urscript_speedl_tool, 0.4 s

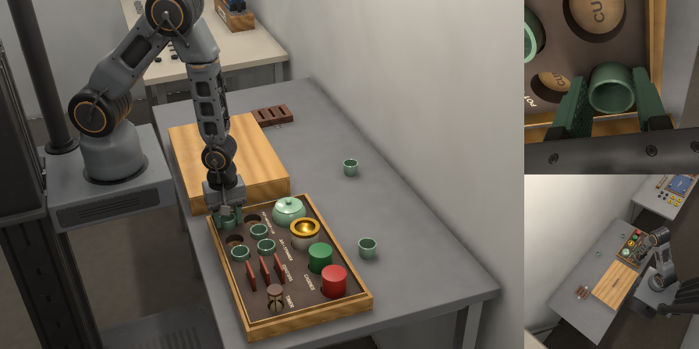R -147 873 1154, 0 100 0, -96 0 -28, 41. Base. Camera 1725, -4 55 84, 100 7 0

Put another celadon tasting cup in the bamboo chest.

speedl(in_tool([0.000, 0.000, 0.020, 0.00, 0.00, 0.00]), a=5)
rq_move(155)
set_base([0.000, 0.000, 0.000])
